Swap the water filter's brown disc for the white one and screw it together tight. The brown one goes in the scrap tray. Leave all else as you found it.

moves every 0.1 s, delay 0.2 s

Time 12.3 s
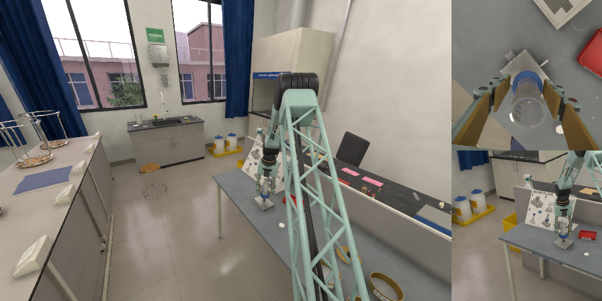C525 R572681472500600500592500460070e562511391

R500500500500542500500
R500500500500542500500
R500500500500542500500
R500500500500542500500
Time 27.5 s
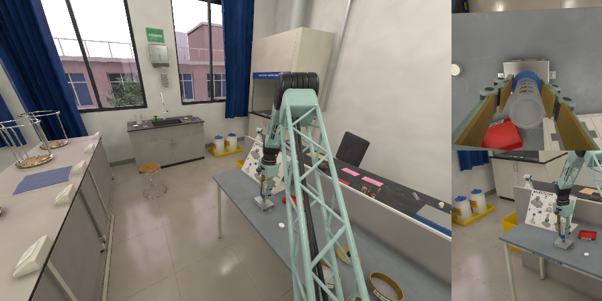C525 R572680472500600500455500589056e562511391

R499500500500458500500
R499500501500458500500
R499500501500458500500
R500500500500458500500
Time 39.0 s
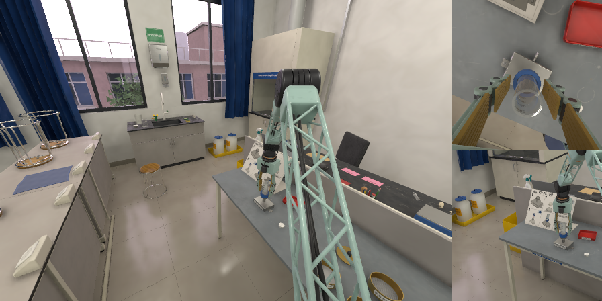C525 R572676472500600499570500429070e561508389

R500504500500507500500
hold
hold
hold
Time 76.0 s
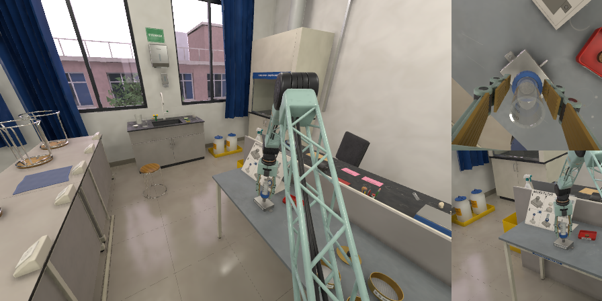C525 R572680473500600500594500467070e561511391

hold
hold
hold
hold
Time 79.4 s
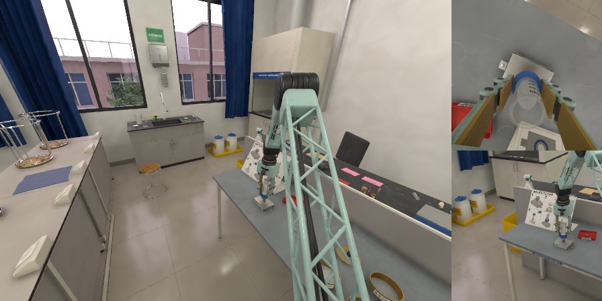C525 R572681472500600500441500581057e562511391

R499500500500541500500
R499500500499542500500
R499500500499542500500
R499500500500542500500
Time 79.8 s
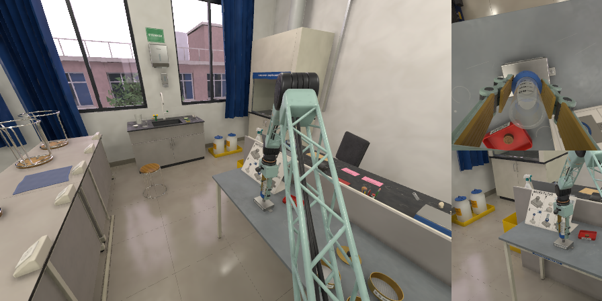C525 R573681472500600500498500600057e562511391

R499500500500542500500
R499500500499542500500
R499500500500541500500
R499500500500541500500
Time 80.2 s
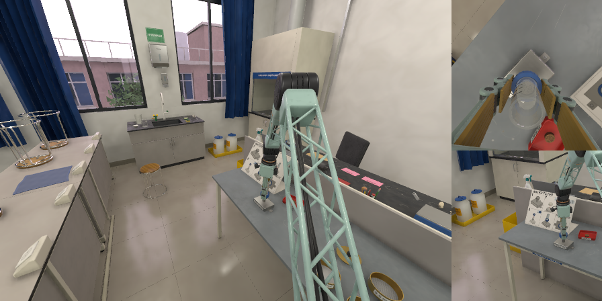C525 R572681472500600500557500582057e561511391

R499500500500542501500
R499500500500542501500
R500500500500536500513
R499500500500521500500
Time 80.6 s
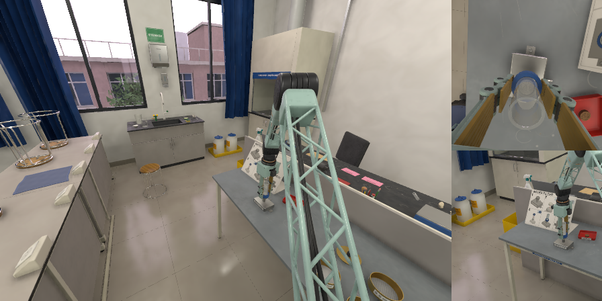C525 R572681472500600500591500541057e562511391

R499500500500507501500
hold
hold
hold
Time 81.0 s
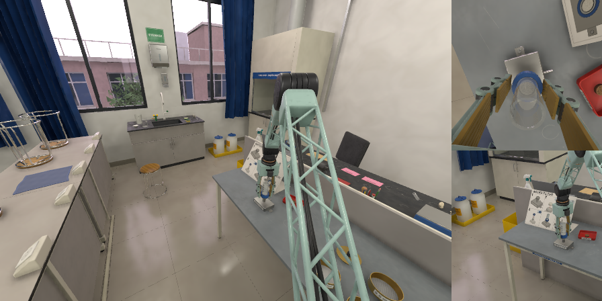C525 R572681472500600500600500508070e562511391

R500500500500495500500
R500500500500479500500
R500500500500465500500
R500500500500459500500
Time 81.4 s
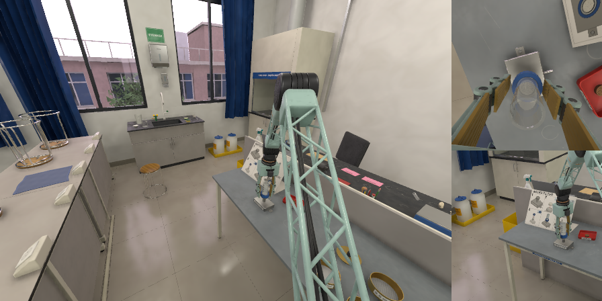C525 R572681472500600500599500514070e562511391

R500500500500458500500
R500500500500458500500
R500500500500458500500
R500500500500458500500
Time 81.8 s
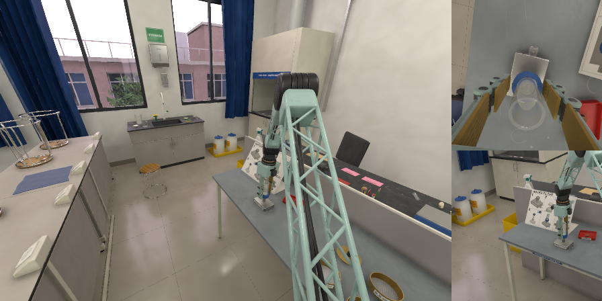C525 R572681472500600500574500568070e562511391

R500500500500458500500
R500500500500458500500
R500500500500459500500
R500500500500459500500
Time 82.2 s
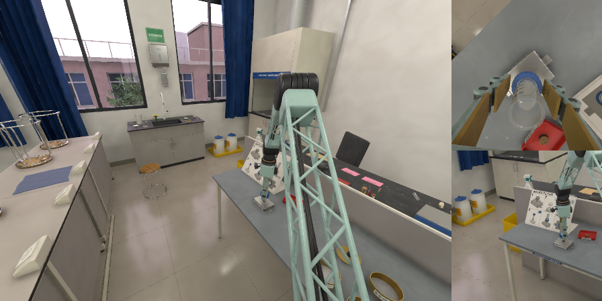C525 R572681472500600500520500598070e562511391

R501500500500459500500
R501500500500458500500
R500500500500458500500
R499500500500458500500
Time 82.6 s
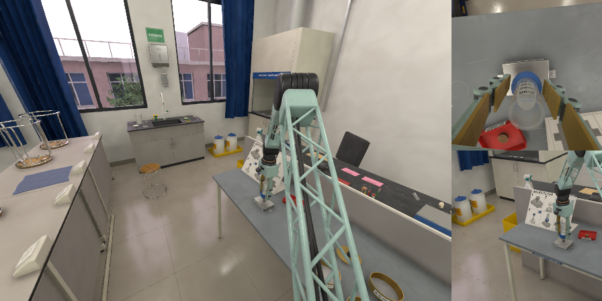C525 R572681472500600500460500592070e562511391

R500500500500458500500
R500500500500459500500
R500500500500459500500
R500500500500458500500
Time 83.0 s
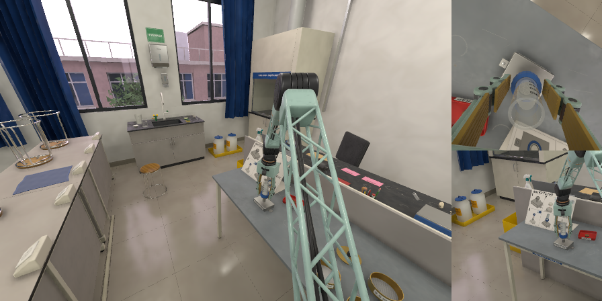C525 R572681472500600500414500551070e562511391

R500500500500458500500
R500500500500459500500
R500500500500459500500
R500500500500458500500
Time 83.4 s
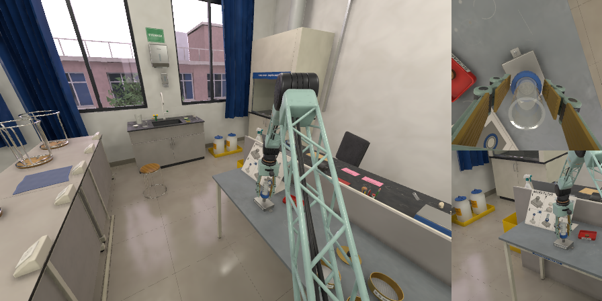C525 R572681472500600500400500491070e562511391

R500500501500458500500
R500500501500459500500
R500500500500458500500
R500500500500458500500
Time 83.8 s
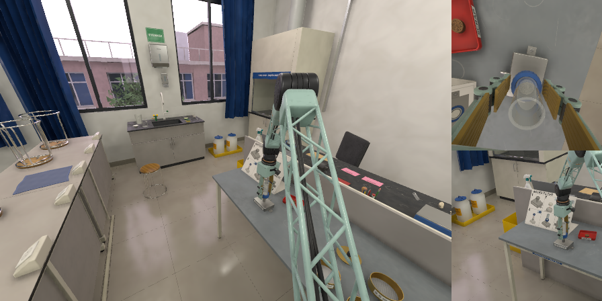C525 R572681473500600500419500441070e562511391

R500500500500459500500
R500500500500459500500
R500499500500458500500
R500499500500458500500
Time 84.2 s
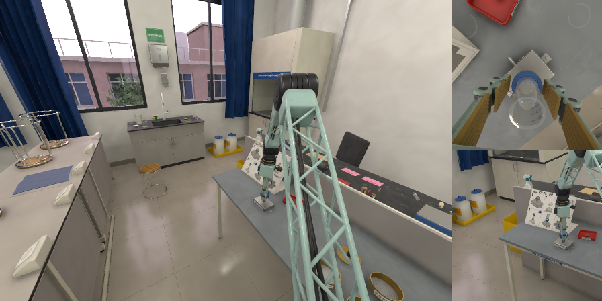C525 R572681473500600500475500403070e562511391

R500500500500459500500
R500501500500458500500
R500500500500458500500
R500500500500459500500
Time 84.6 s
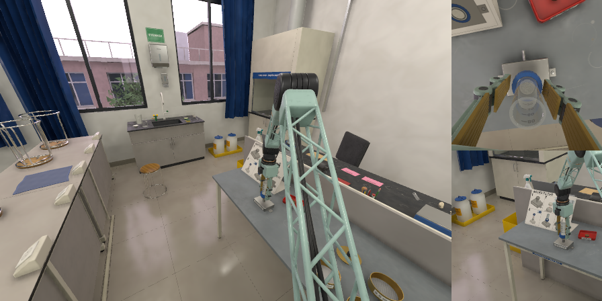C525 R572681473500600500529500404070e562511391

R500500500500459500500
R500500500500458500500
R500500500500466500500
R500500500500482500500
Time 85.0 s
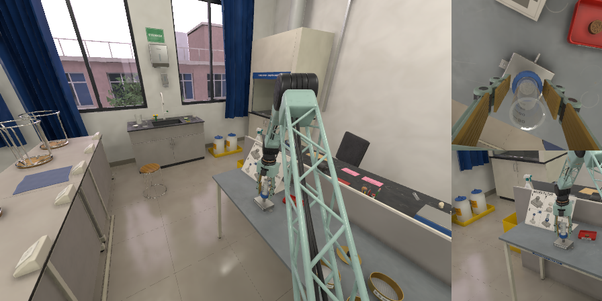C525 R572681473500600500584500445070e561511391

hold
hold
R501499500500501501472
hold
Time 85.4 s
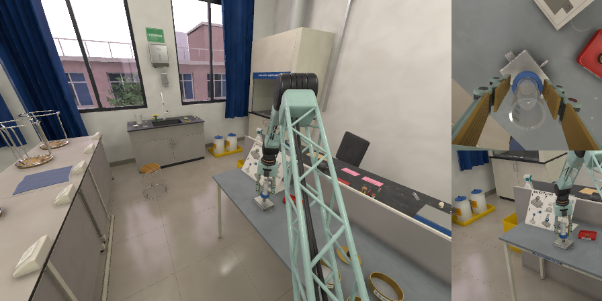C525 R572681473500600500594500467070e561511391

R500500500
hold
hold
hold
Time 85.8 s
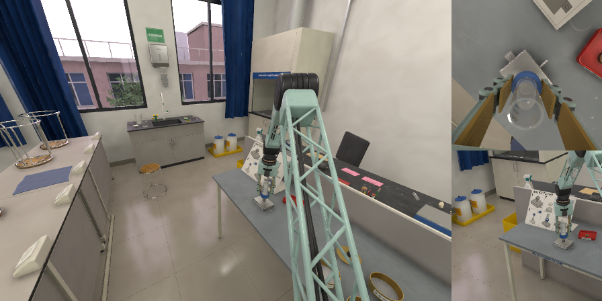C525 R573681473500600500594500466058e562511391

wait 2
R499501500500517500500
R499501500500534499500
R499501500500542499500
R499501500500542500500
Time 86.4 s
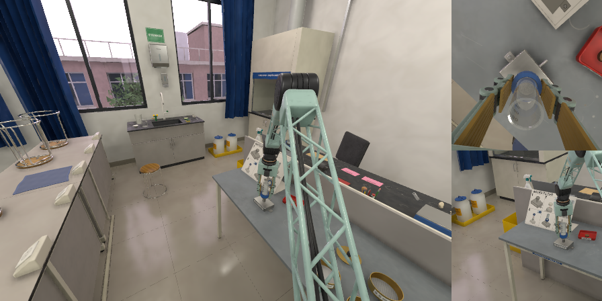C525 R573681473500600500591500458057e562511391

R499501500500543500500
R499501500500543500500
R499501500500542500500
R499501500500542500500
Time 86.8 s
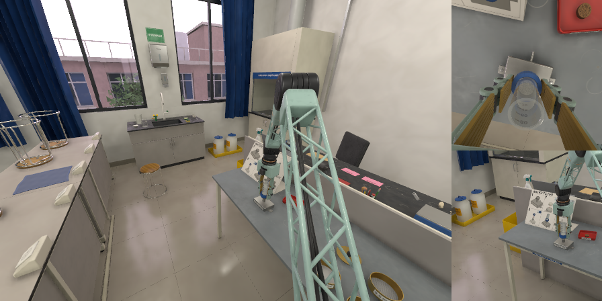C525 R573681473500600500550500413057e562511391

R499501500500542500500
R499501500500542500500
R499501500500542500500
R499501501500542500500
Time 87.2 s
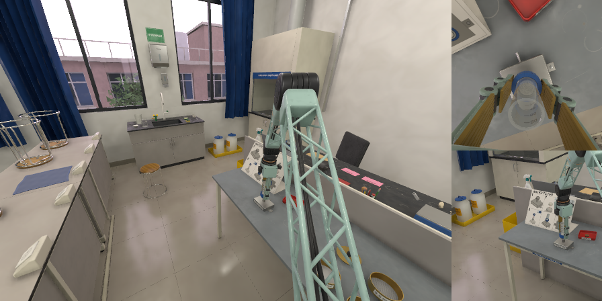C525 R573681472500600500490500401057e562511391

R499501501499543500500
R499501501500542500500
R499501501500542500500
R499501501500542500500
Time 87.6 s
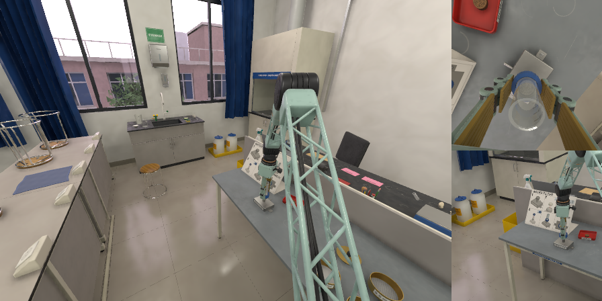C525 R573681473500600500434500425057e562511391

R499501501500543500500
R499501501500543500500
R499501501500542500500
R499501501500542500500
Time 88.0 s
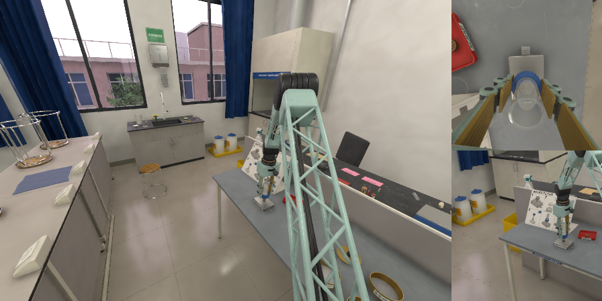C525 R572681472500600500401500485057e561511391

R500501501500542500500
R500501501500542500500
R500501501500542500500
R499501501500542500500
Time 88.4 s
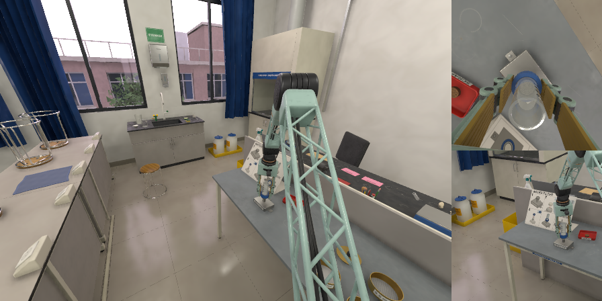C525 R572681472500600500407500538057e562511391

R500501501500543500500
R500501501500542500500
R500501501500542500500
R500501501500543500500
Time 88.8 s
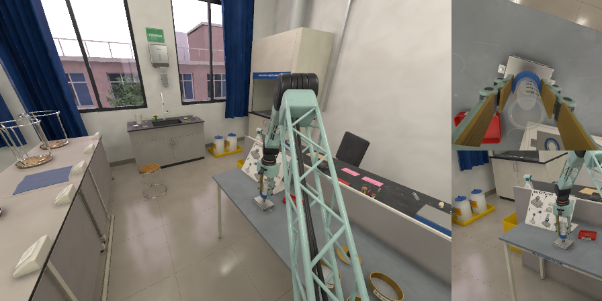C525 R572681472500600500453500588057e562511391

R500501500500542500500
R500501500500542500500
R500501500500542500500
R500501500500542500500
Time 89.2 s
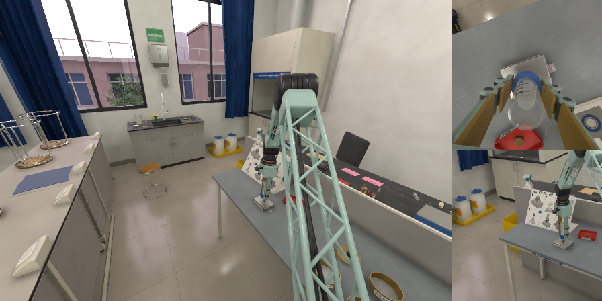C525 R572681473500600500513500599057e562511391

R500501500500542500500
R500501500500542500500
R500501500500542500500
R500501500500542500500
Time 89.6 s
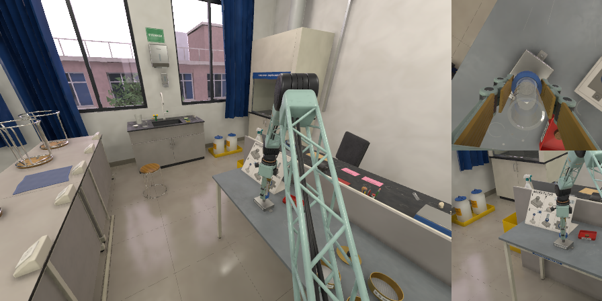C525 R572681473500600500563500578057e562511391

R500501500500541500500
R500501500500536500513
R500501500500521500500
R499501500500507500500
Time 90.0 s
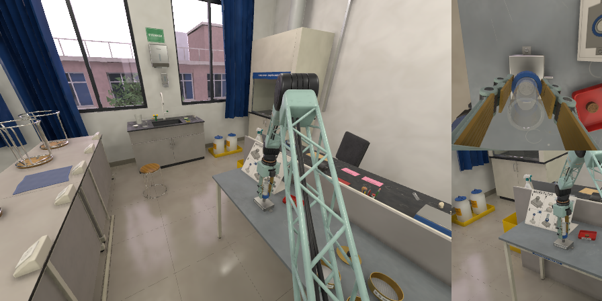C525 R573681473500600500598500520057e562511391

hold
hold
hold
R501500500500495500500
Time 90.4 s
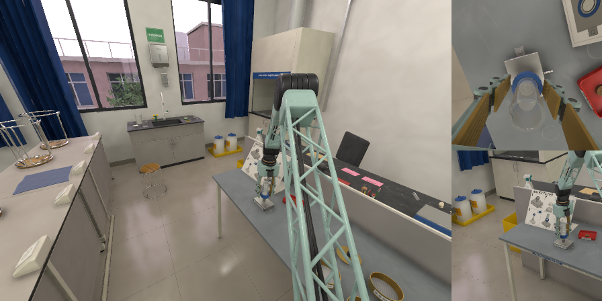C525 R572681473500600500600500508070e562511391

R501500500500480500500
R500500500500465500500
R499500500500458500500
R500499500500458500500
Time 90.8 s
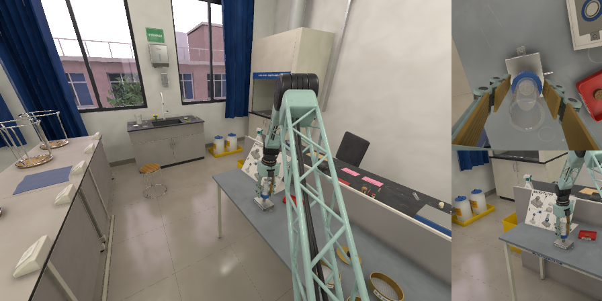C525 R572681473500600500596500527070e562511391

R500500500500458500500
R500500500500458500500
R500500500500458500500
R500500500500459500500
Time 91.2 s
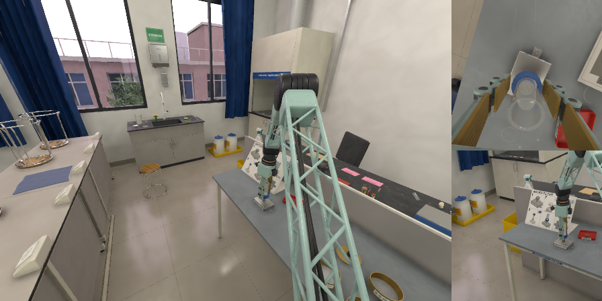C525 R572681473500600500562500579070e562511392

R500500500500459500500
R500500500500459500500
R500500500500458500500
R500500500500458500500
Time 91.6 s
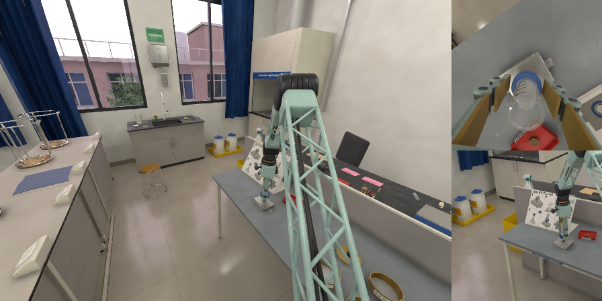C525 R572681473500600500505500600070e562511391

R500500500500459500500
R500500500500459500500
R500500500500458500500
R500500500500461500500
